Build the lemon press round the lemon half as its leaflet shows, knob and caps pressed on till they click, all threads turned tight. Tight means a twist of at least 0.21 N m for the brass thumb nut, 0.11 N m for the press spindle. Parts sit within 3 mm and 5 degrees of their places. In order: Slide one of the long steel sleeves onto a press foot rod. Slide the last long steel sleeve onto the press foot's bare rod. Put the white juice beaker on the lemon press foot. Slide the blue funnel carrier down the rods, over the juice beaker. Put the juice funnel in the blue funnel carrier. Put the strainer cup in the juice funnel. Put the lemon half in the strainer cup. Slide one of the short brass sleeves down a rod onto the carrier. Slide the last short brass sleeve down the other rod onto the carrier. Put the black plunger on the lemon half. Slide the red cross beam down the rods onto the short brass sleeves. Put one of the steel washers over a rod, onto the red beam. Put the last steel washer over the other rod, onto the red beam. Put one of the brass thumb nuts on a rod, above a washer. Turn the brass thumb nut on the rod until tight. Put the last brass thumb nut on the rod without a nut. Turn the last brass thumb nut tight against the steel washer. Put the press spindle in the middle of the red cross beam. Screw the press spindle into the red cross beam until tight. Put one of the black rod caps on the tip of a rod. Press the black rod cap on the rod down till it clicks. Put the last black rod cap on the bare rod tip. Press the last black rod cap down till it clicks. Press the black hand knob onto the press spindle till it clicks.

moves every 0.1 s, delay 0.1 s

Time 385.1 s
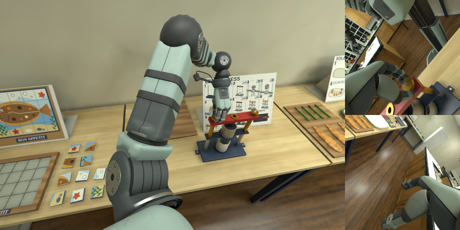C547 R611594222500600500600500500081t513492603i520586605m505588606r491534555e555510172 L542608351500600500474500597026t512481604i520442606m505443606r491464547e502530334 E565546

L499499499500461500500t500507500i500492499m500490499r500501504
L500499499500455500500t501507500i500492499m500487498
L500499499501452500500t501504500m500492499r500501504
L500499499501451500500i500498500m500498500r500501504
L499499498500452500500r500501504
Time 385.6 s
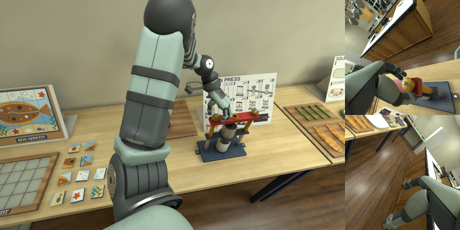C547 R611594222500600500600500500081t513492603i520586605m505588606r491534555e555510172 L543609352500600500413500549042t513488604i520433605m505432605r491465551e497518323 E565546

L499499499500452500500r500501504e508481467
L499499500501451500500e527486460
L499499499501451500500e531490456
L500499499500452499500
L500499499500452499500
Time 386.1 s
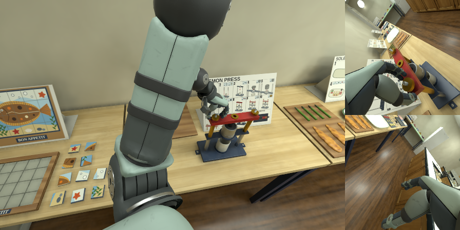C547 R611594222500600500600500500081t513492603i520586605m505588606r491534555e555510172 L542609352500600500409500459042t513488604i520433605m505434605r491466555e507511302 E565546

L498499499500451500500
L498499499500451500500e536512445
L499500499500452500500e521510458
L499500499500451500500e507504477
L499499500500450500500e501500496
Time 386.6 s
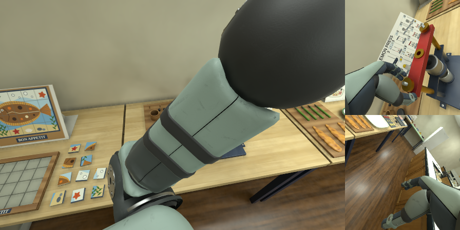C547 R611594222500600500600500500081t513492603i520586605m505588606r491534555e555510173 L541609352500600500489500401042t513488604i520433605m505434605r491466555e519514279 E565546

L498499501500451500500e501500513
L498500500500451500500e504503524
L499500500500451500500e511509526
L500500499500451500500
L500500498500456500500
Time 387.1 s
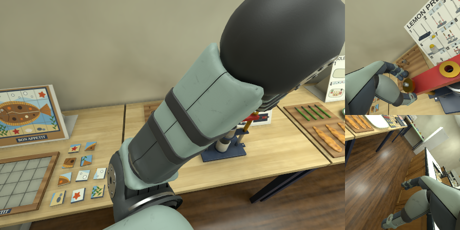C547 R611594222500600500600500500081t513492603i520586605m505588606r491534555e555510172 L541609352500600500573500432042t513488604i520433605m505434605r491466555e524517288 E565546

L499500498500464500500t500498500i500502500m500501500
L498500499500474500500t500495500i500505500m500505500
L498499500500482500500
L498499500500490500500t500495500i500505500m500505500
L499500500500496500500t500496500i500505500m500505500
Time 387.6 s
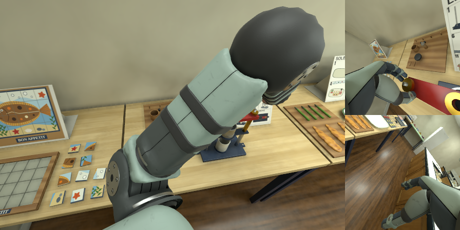C547 R611594222500600500600500500081t513492603i520586605m505588606r491534555e555510172 L541608351500600500593500464033t513484604i520438605m505438605r491466555e528521295 E565546

L499500499t500496500i500505500m500505500
L499499499500501500500t500496500i500505500m500505500
L499499500500504500500t500501500i500505500m500505500
L498500500500509500500i500505500m500505500
L498500500500520500500t500495499i500502499m500501499
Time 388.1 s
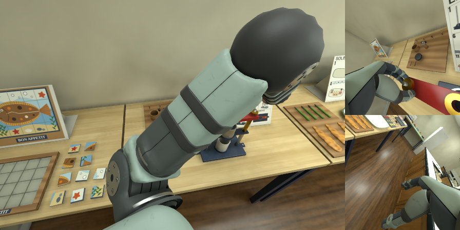C547 R611594222500600500600500500081t513492603i520586605m505588606r491534555e555510172 L541609352500600500591500458026t513483605i520444606m505445605r491466555e527521294 E565546

L499499500500530499500t501486497i499504499m500502499r500500498
L500499500500541499500t502478494i499506497m500505497
L499499500500549500500t501485496i499505498m500504498r500500497
L499499500500552500500t500486497i499507498m500505498
L499499501500552499500t500485496i499509498m500507498r500500498
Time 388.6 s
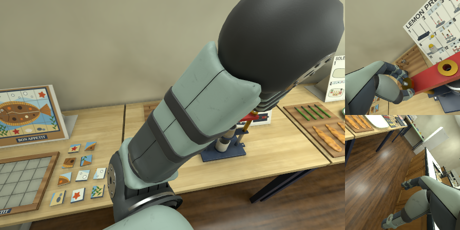C547 R611594222500600500600500500081t513492603i520586605m505588606r491534555e555510173 L541609352500600500533500406022t514479604i520443605m505445605r491466552e518513286 E565546

L499499501500552499500t500483495i499510497m500508497r500500498
L500499501500552499500t500481494i499511497m500509497r500500498
L500500500500552500500r500500498e466491527
L500499500501552500500t500487497i499507498m500505498r500499498e478497523
L501499500501552500500t500486496i499508498m499506498r500499498e489503525
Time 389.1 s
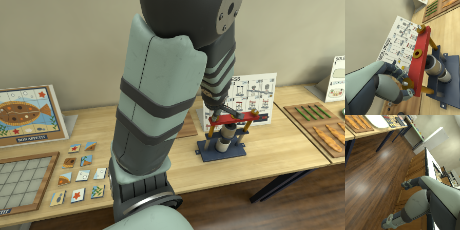C547 R611594222500600500600500500081t513492603i520586605m505588606r491534555e556510172 L542609352500600500431500428022t513479604i520444605m506445605r491465549e501507296 E565546

L501499500500553500500t500484496i499509498m499507498r500499498e500508530
L501498499500553500500t501481494m499508497r500499498e509513533
L500499499500553500500t501480494i499510497e504515537
L500499499500553500500m500507497r500499499
L500498499500553500500
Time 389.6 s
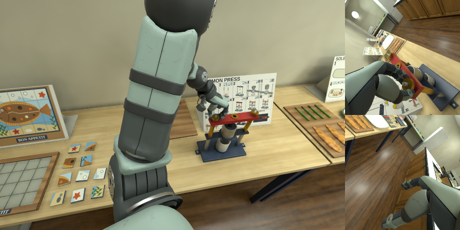C547 R611594222500600500600500500081t513492603i520586605m505588606r491534555e556510172 L543609352500600500400500509021t513479604i520445605m505446605r491464547e500514314 E565546

L500499498500553500500
L500499498500553500500
L499499498500554501500
L499499498500552501500
L499499498500545501500
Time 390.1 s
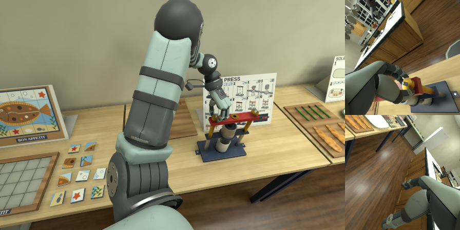C547 R611594222500600500600500500081t513492603i520586605m505588606r491534555e555510172 L542609351501600500462501592021t513479604i521444605m505446605r491464547e503527331 E565546

L499499498501536501500e504518515
L499498498501524501500
L499498498500514501500
L499499499500507500500t500487497i498508498m500505498
hold
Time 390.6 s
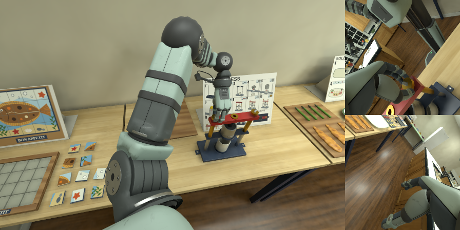C547 R611594222500600500600500500081t513492603i520586605m505588606r491534555e555510172 L542609351501600500494500600021t513478604i521444605m505445605r491464547e504533335 E565546

hold
Lt500489497i499507498m500505498
Lt500496499i500502499m500502499
L499499498500498501500t500500499i501500500m500499500
L499499498500496501500t500501500i500499500
L499499499500490500500i500499500m500499500
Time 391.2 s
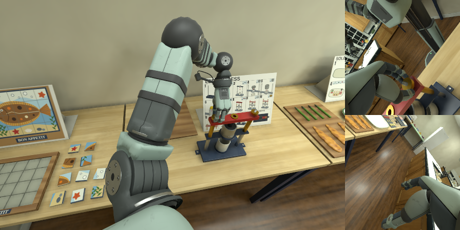C547 R611594222500600500600500500081t513492603i520586605m505588606r491534555e555510172 L542609351500600500490500599025t513480604i521442606m505444605r491464547e504532335 E565546

L499499499501482500500t500501500i500499500m500499500
L499498498501471500500t500503500i500497500m500497500
L500499498500460500500t500507500i500493500m500493500r500501502
L499499499500454499500t500509500i499492500m500491500r500501504
L499499499501451499500t500505500r500501505e485475477
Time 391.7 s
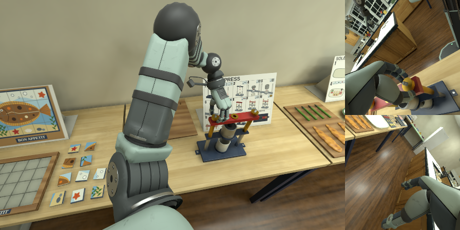C547 R611594222500600500600500500081t513492603i520586605m505588606r491534555e555510172 L543609351500600500428500570039t513487604i520435606m505436605r491465549e499523328 E565546

L499499499501450500500i499498500r500501505
L499499499500449500500r500501504
L500499499500449500500r500501504e515482464
L500498500501450500500e533487457
L501499499501450500500
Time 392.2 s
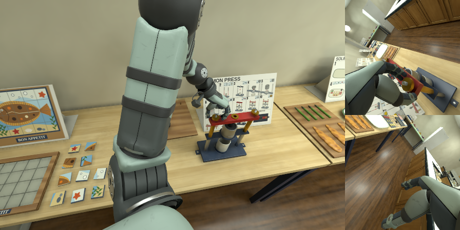C547 R612594222501600500600499500081t513492603i520586605m505588606r491534555e556510172 L542609352500600500401500489042t513488604i520434606m505434605r491466555e503512310 E565546

L500499499500449499500e531495451
L498499499500449499500
L498499499500450500500e535508444
L499500499500450500500e521507454
L499500499500449500500e509504471
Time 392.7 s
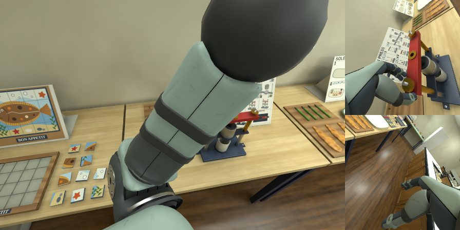C547 R611594222500600500600500500081t513492603i520586605m505588606r491534555e555510173 L541609352499600500462499407042t513488604i520434606m505434605r491466556e518513283 E565546

L499499500500449500500e503502489
L499499501500448500500e503501507
L499499500500448500500e506504520
L499500499500449500500e513509523
L499500499500448500500
